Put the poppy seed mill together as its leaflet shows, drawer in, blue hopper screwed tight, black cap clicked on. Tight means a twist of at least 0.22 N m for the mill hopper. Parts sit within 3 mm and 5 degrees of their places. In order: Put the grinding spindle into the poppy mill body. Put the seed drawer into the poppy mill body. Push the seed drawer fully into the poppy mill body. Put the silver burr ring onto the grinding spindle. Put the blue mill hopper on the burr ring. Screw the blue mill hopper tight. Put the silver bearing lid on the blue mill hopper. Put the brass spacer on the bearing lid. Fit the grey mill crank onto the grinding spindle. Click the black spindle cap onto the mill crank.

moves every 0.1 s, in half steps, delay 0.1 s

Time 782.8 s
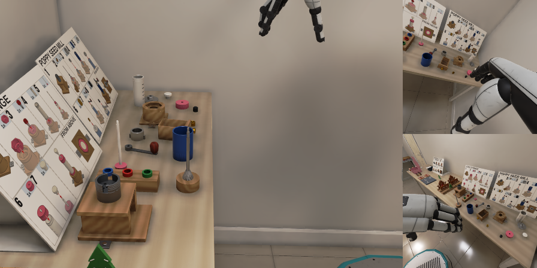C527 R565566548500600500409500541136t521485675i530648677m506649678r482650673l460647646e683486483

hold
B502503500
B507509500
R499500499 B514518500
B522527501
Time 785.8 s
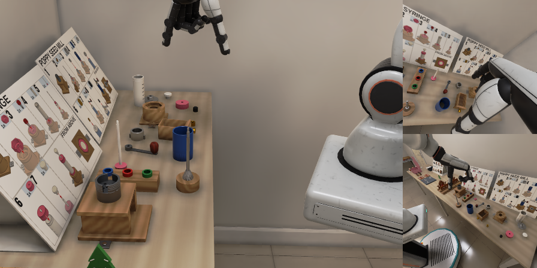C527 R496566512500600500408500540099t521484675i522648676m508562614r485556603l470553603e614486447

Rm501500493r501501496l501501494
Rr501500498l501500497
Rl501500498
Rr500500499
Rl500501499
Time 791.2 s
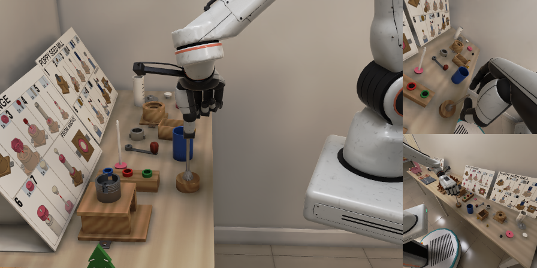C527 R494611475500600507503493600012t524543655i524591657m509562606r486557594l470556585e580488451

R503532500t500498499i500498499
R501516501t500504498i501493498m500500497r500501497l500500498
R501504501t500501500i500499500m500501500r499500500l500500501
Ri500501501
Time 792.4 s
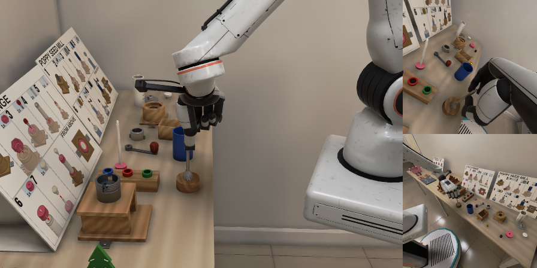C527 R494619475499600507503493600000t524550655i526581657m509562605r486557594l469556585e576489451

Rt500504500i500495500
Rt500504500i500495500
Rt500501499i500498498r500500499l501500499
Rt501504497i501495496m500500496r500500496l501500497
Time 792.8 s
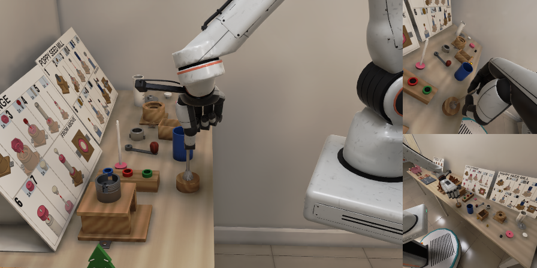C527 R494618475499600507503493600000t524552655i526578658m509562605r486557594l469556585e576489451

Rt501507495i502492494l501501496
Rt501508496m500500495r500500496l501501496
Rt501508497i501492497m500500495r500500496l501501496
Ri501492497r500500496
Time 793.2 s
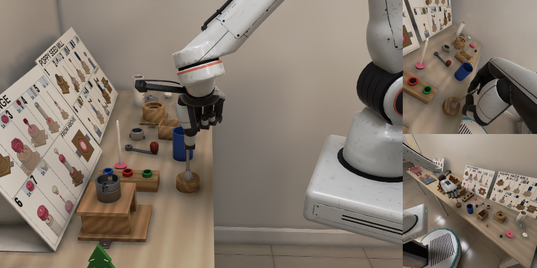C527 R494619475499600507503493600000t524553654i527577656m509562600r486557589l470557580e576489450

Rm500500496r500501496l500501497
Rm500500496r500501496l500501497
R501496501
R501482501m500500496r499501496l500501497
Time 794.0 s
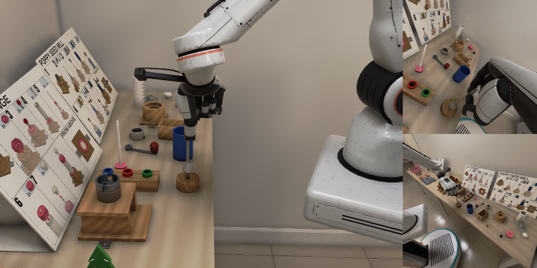C527 R494611474499600507503493600000t524553654i526576657m509562590r486559581l469559573e580488451

R461434462501504499500
R442428444501506499500
R429426435501508499500
R423428429501508499500
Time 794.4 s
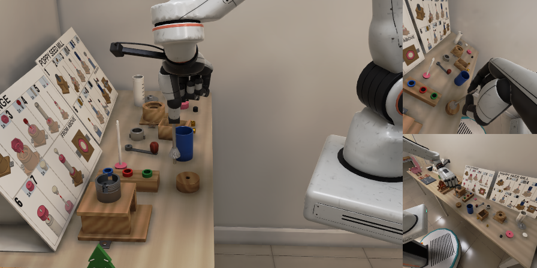C527 R484596465500600508506492599000t524553654i526576657m509564589r486560580l469560572e579488450

R421432426501508499500
R418440423500508500500
R418450423500508500500
R426468429500506500500
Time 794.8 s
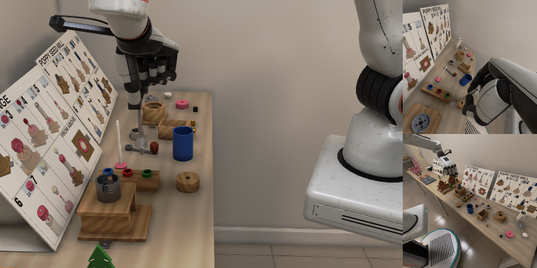C527 R467582449501600509513491599000t524553654i526576657m509564589r486560580l469560572e564495443

R435486440
R454510458499502501500
R472530474499502501500
R487536488
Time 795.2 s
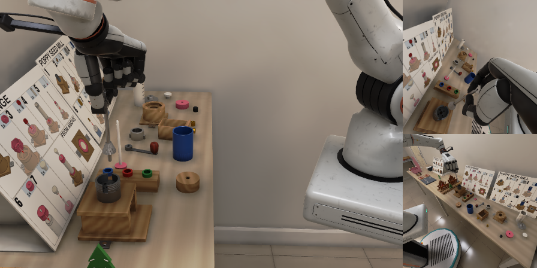C527 R454581437503600509516490598000t524553654i526576657m509564589r486560580l469560572e550505435

R496530496
R503516500
hold
hold
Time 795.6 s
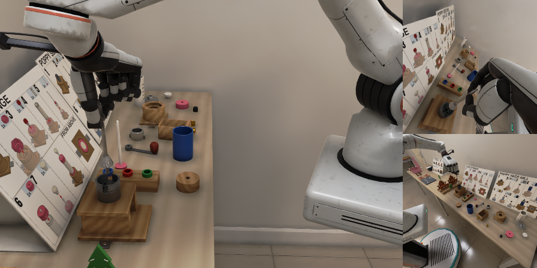C527 R453587436502600509516491598000t524553654i526576657m509564589r486560580l469560572e547508434

hold
R501512501
R499524501
R500532500
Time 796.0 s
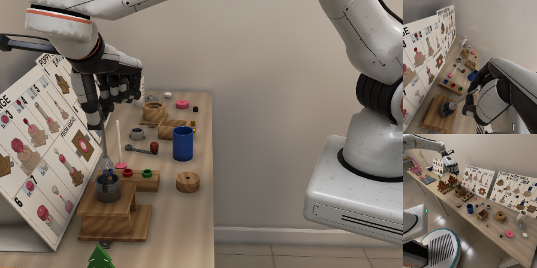C527 R453589436502600509516491598000t524553654i526576657m509564589r486560580l469560572e547508434

R503530500
R504530502
R504530502
R506528500
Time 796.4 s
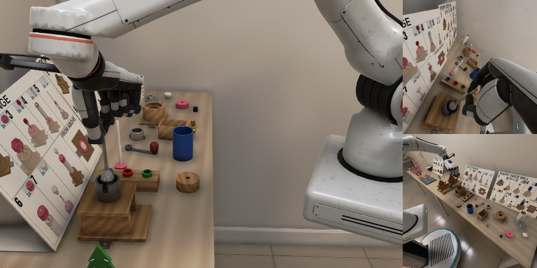C527 R453595436502600509516491598000t524553654i526576657m509564589r486560580l469560572e545509433

R506522500
R504510502
hold
hold
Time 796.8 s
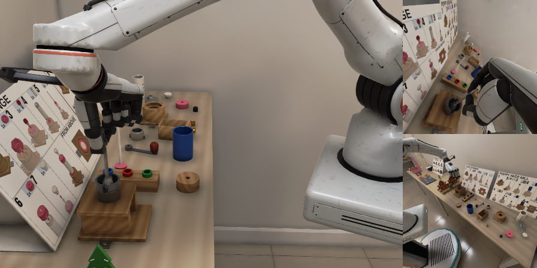C527 R453600436502600509516491598000t524553654i526576657m509564589r486560580l469560572e544510433

hold
Rt501504498i501496498
R503496500t500499500i500499500
R503494500i500501500
R503490500t500499500i500502500
R501478501t500499499i500502499
R501464501t500497499i499503499
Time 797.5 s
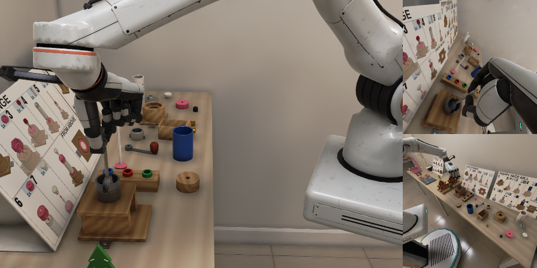C527 R453600436502600509516491598000t524551655i526578657m509564589r486560580l469560572e545510433

R504450502t500492500i498510500m500498506r500500504l501498504
R504444502t500489501i498513500m500499508r500498505l500498504
R501452501t500493501m500500508r500496506l501497508
R501468501m499500508r500498508l500499505
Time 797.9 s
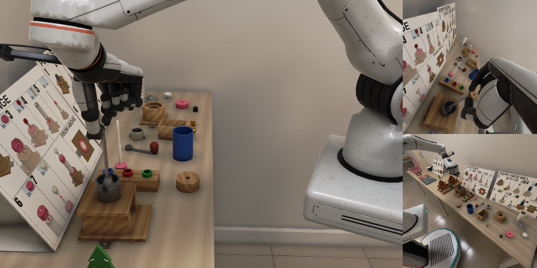C527 R453590436502600509516491598010t524544654i525588657m509562595r486559583l469558575e547508434

R503484500i500501500m499499507l500500504
Rm500500503r500501505l500500502
Rm500500503r500500503l501500502
Rr500500503l501500502
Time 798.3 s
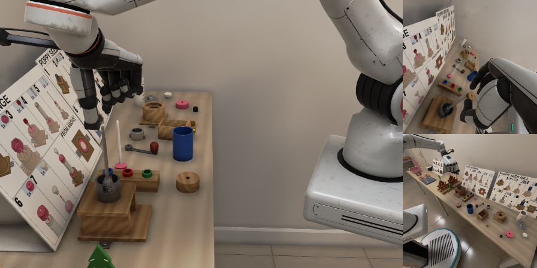C527 R453586436502600509516491598015t524540655i524593656m509562603r486557591l469557581e547507434

Rl501500502
Rt501496505i500504506m500500506l500499502
Rt500482517i497523519m499502527
Rt501467522i504542521m497531559l501499501
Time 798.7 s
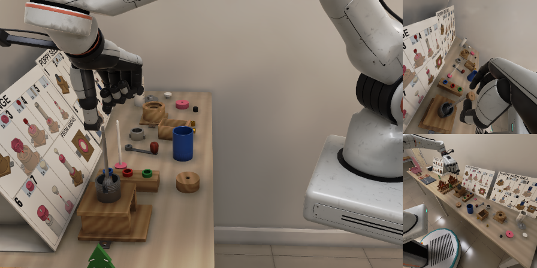C527 R453586436502600509516491598020t524538658i524596661m509561609r486557594l469556584e547508434

Rt500458515i508544511m500576563
Rt498463503i509529501m499573539
Rt497479497i506512498m503546510
Rt497490498i503504499m502522500
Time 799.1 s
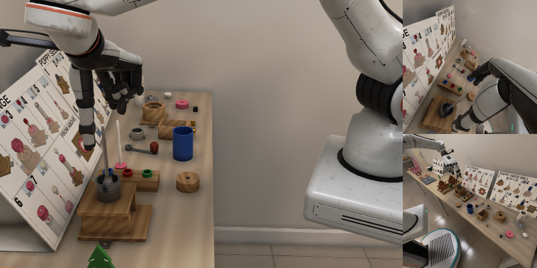C527 R453586436502600509516491598129t523490677i531647677m507634678r486557594l470555585e547508434

hold
hold
R504480507t500503501i500497501m500499500
R506464513t500509502i500490501m500492500
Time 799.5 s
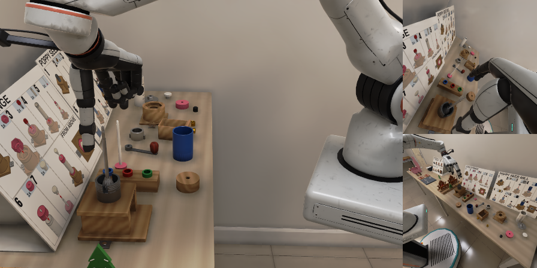C527 R453586436502600509516491598136t521484675i534648677m509649678r486557594l470555585e547508434

R512456532500500503500t500513501i500485501m500488500
R518462556t500512500i500488500m500488500
R525478585500500503500t500510500i500489500m500488500
R531496607498500504500t500505500i500496500m500489500
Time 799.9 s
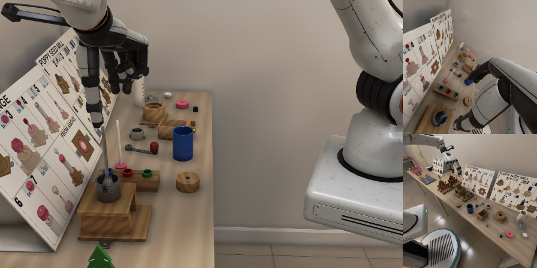C527 R455578445500600509516491598113t521499677i533632678m509635678r486557594l470555585e551503437

R536514615497502505500t500506500i500496500m500495500
R539524615500502506500m500497500
R538534614500502506500t500502500i500499500r500500499
R536540615500500506500t500506501i500496500m500495500r500500497l500500498
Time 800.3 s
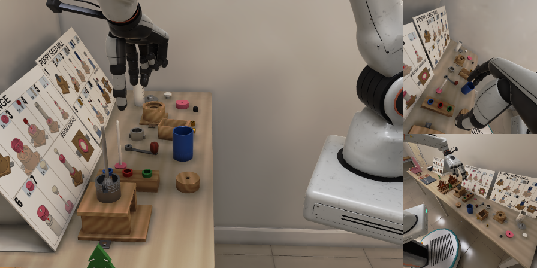C527 R463582470497600507517494598100t521506677i533627678m509627678r486557594l470555585e562495447

R535544614500500506500t500502500i500499500m500499500r500500499l500500499
R535546611501502507500t500507500i500497500m500497500r500500498l500500498
R535552611501502507500t500498499i500501500m500502500r500500501l500500501
R535554611500502508500
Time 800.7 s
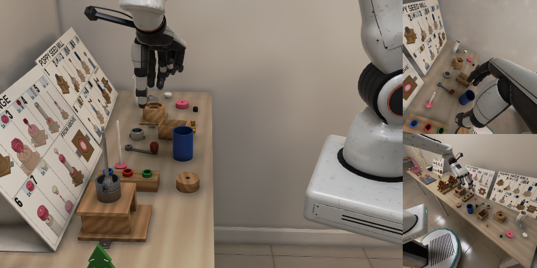C527 R469592494492600505517496598092t521511677i533624678m509624678r486557592l470555583e569491455

R534556610500502508500t500496500
R535556608501500507500
R534560604501500507500
R532564605501502507500
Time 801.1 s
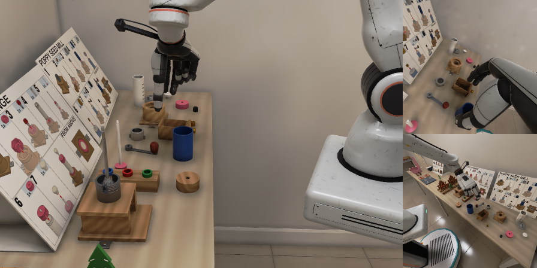C527 R476605517487599503517499599098t521507677i533625678m509626678r486557593l470555584e572491461

R531566601503502506500
R527564591501502504500
R524560575501502504500
R518554556
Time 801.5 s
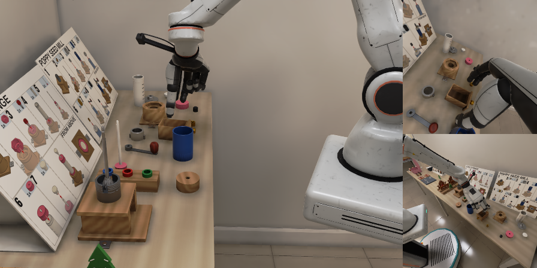C527 R482619538484599502518501598098t521507677i533625678m509626678r486557593l470555584e568493469

R511542530
R505530514504500502500
R503514506
hold
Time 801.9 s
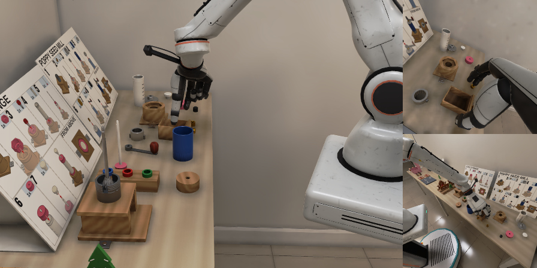C527 R484627545483598503518500598098t521507677i533625678m509626678r486557593l470555584e564496474

hold
hold
hold
R501516499t500503500i500498500m500497500
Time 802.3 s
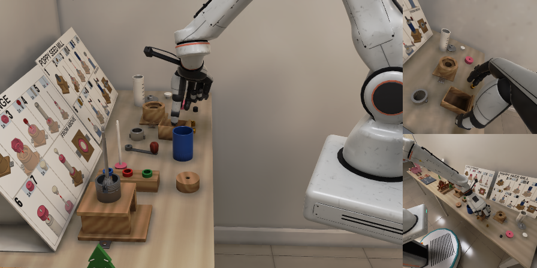C527 R484628545483598504518499598098t521507677i533625678m509626678r486557593l470555584e563496474

R501532499499500501500t500505500i500496500m500495500
R500544500i500496500m500495500
R501544501t500504500i500496500m500495500
R501536499t500504500i500496500m500495500
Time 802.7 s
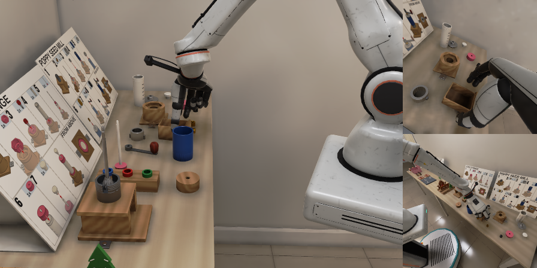C527 R484635545482598503518500598089t521511677i533622678m509621678r486557593l470555584e560499476

R503526497t500504500i500496500
R501514499t500503500i500499500
R503504500t500501500i500499500
Rt500503500i500498500m500498500
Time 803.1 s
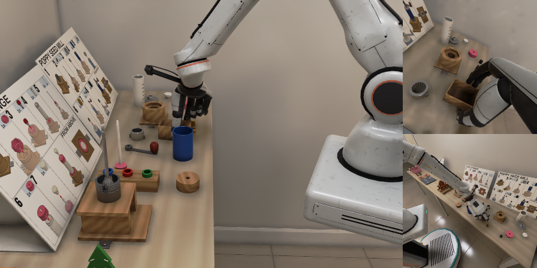C527 R484641545482598503518500598081t521515677i533618678m509617678r486557593l470555584e556501478

Rt500501500i500499500m501500500
Rt500502500i500498500m500498500
Rt500504500i500495500m500495500
R501496501
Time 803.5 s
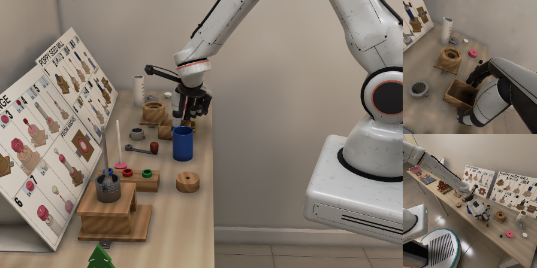C527 R484640545482598503518500598077t521517677i533616678m509616678r486557593l470555584e557501478

R501496501501500499500t500504500i500495500m500495500
Rt500504500i500495500m500495500
R501498499t500504500i500495500m500495500
Rt500504500i500495500m500495500
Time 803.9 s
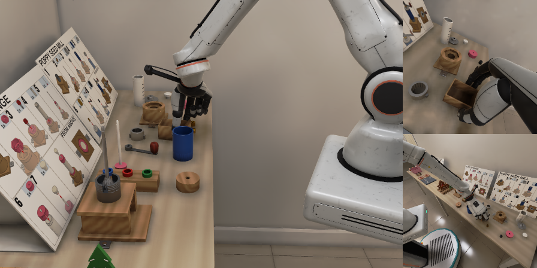C527 R484640545483598504518499598065t522523677i533609678m509608678r486557593l470555584e556501478

Rt500504500i500495500m500495500
Rt500504500i500495500m500495500
Rt500504500i500494500m500495500
Rt500499500i500494500m500500499
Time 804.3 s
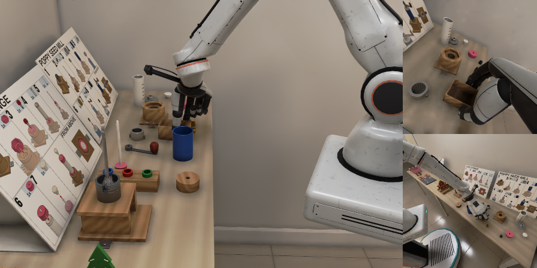C527 R484640545483598504518499598056t522526677i533603678m509603678r486557593l470555584e556501478

Rt500507499i500497499m500497499r500500499
Rt501515497i500495498m500494498r500500496l501501497
Rt501522496i499493498m500491498l501501496
Rt501520497r500500496
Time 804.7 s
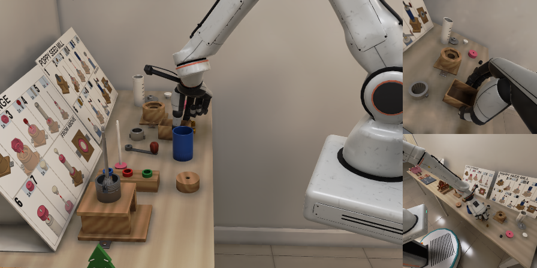C527 R484640545483598504518499598053t522527676i534602678m509602677r486557591l470556582e556501478

Ri499490499m499490498r500500496l501501497
Rr500500496l501501497
Ri499490498r500501496l500501497
Rr499501496l500501497
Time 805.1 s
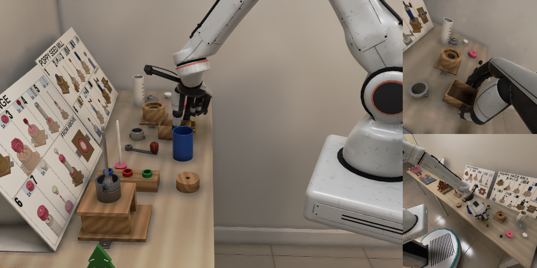C527 R484640545483598504518499598053t521528677i533601678m509602678r486557586l470557578e556501478

R503494500
R501478499t502520496m500491497r499501496l500501497
R503456497
R503428492501498501500i499491498r500502498l500501497
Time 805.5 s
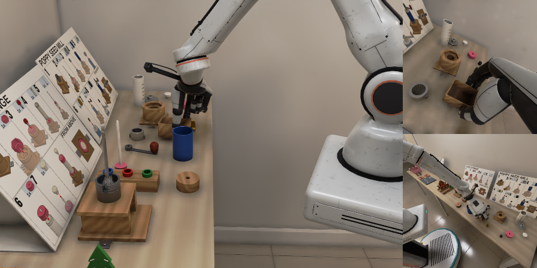C527 R484637545483598504518499598052t522527677i533601678m509601678r486558582l469559574e557501477

R501406483500496500500
R501394462500494500500r500502499
R499392439500492500500
R501406414499490499500
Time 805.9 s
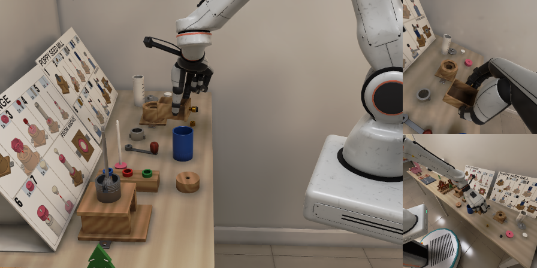C527 R484617539482598504514498599052t522528677i533601678m509601678r486560580l469559572e569493470

R500428395499490499500
R501452384499490499500
R500468374497490497500
R500486371496488498500
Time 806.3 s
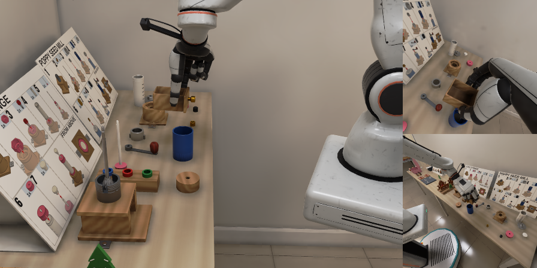C527 R484602516482598504508497600052t522528677i533601678m509601678r486560580l469559572e583487460

R500498371496488498500
R503508371496488498500
R500516368497488500500
R501526373496488498500
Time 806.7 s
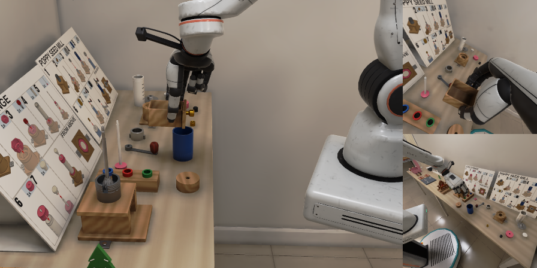C527 R483602488482598503500497600052t522528677i533601678m509601678r486560580l469559572e588486455

R501532373496488498500
R501538375496490498500
R501544375496490498500
R501550384496490498500
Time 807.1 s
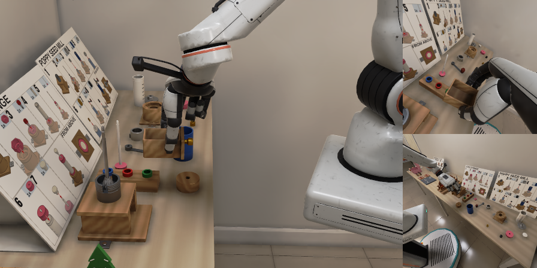C527 R483610460482598501493497600052t522528677i533601678m509601678r486560580l469559572e584487450

R500554398497492500500
R500558419497494500500
R502560445496494498500
R503562473
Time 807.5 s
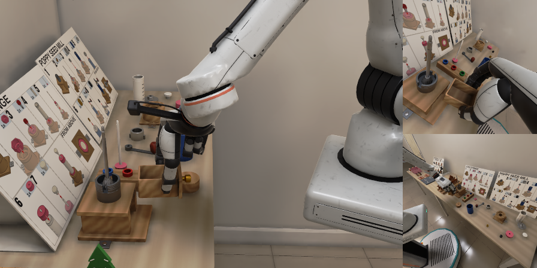C527 R482621439482598501488497599052t522528677i533601678m509601678r486560580l469559572e573491441

R502564490t500519496r500501499
R501552499
R501536501
R503516503
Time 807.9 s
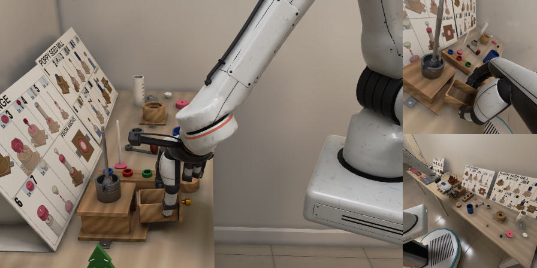C527 R482634437483599499487498599052t521527676i533601678m509601678r486561579l469559572e565495437

hold
hold
hold
R493506501500500497500
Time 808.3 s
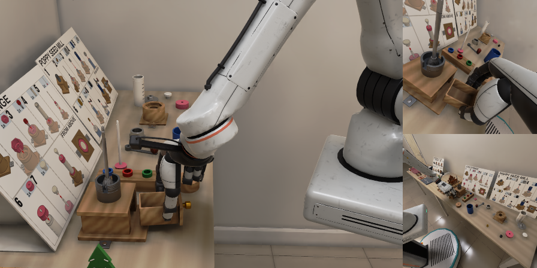C527 R482635437483599499487499599052t521527676i533601678m509601678r486561579l469559572e564496436

R486512502499500496500
R483508502499500496500
R487500504
R493498507
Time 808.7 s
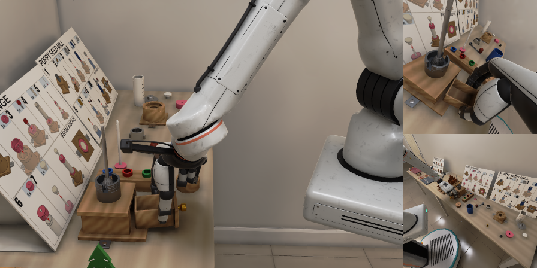C527 R479637437486599499487500599052t521527676i533601678m509601678r486561579l469559572e561498436

R498498510
R500498508
R500498503501504501500
R496498496501510501500t503520497i499492499
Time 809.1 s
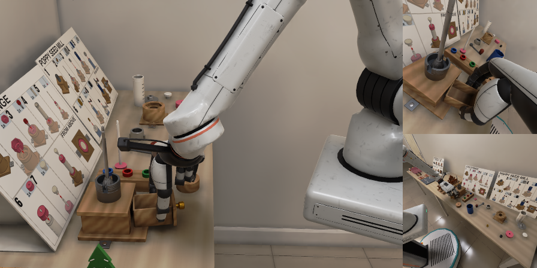C527 R478637439486599499487499599053t520527676i533601678m509601678r486561579l469559572e561498436

R493498490500516500500
R489498488500520500500
R487500488500520500500
R482500492
